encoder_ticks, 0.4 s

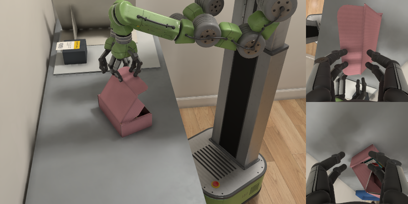R joints 9 -21 69 73 142 134 -9, 518 -222 122, 28 15 -95, -69 72 -10, 56, tips 18 -36 147, 18 36 147, -18 36 147, -18 -36 147. L joints -32 25 69 16 124 143 -29, 537 -84 192, -1 0 -100, 100 -8 -1, 46, tips 18 31 147, 18 -31 147, -18 -31 147, -18 31 147. Torso joints 710. Base. Camera 1112 910 987, -45 -63 -63, -82 58 0
2155,1811,2835,2877,3661,3570,1948,56,18,-36,147,18,36,147,-18,36,147,-18,-36,147,1690,2335,2830,2235,3460,3677,1715,46,18,31,147,18,-31,147,-18,-31,147,-18,31,147,710,0,0,2048

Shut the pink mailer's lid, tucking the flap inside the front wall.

2159,1954,2846,2633,3693,3642,1570,67,18,-42,147,18,43,147,-18,43,147,-18,-43,147,1689,2335,2830,2235,3460,3677,1715,46,18,31,147,18,-31,147,-18,-31,147,-18,30,147,710,0,0,2048
